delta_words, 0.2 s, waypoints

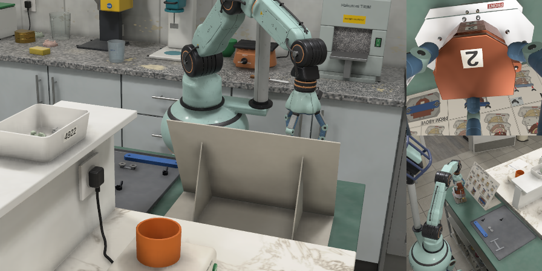R 290 585 1556, 0 100 0, 40 0 -92, 83, tips 0 -51 147, 43 23 147, -42 23 147. Base. Camera 741, 1 35 94, 100 -3 0

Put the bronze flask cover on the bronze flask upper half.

R down 5 near 1 close 15t500520496i472483493m525483493 B500500500
